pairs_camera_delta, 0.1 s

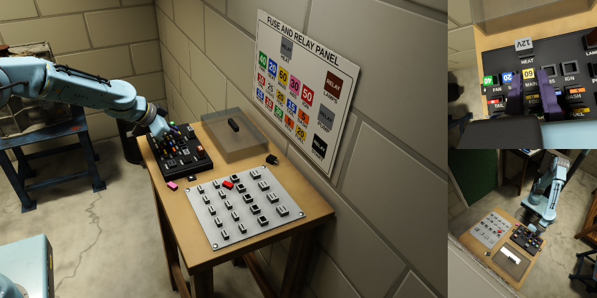R -153 -59 1011, 64 38 67, 41 58 -71, 19. Base. Camera 1509, 0 -78 -63

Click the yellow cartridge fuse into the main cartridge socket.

position x=-2 y=-2 z=-17 rotation rx=+0.7 ry=-1.4 rz=+8.3 | base forward=+0 left=+0 turn_left=+0.0
